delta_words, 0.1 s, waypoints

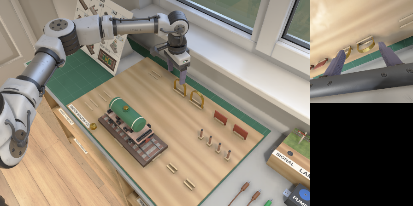R 51 682 739, 0 100 -1, -47 0 88, 77. Base. Camera 817, -4 75 66, 100 5 0

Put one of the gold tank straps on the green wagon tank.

R right 17 down 14 away 18 ccw 13 B500500500
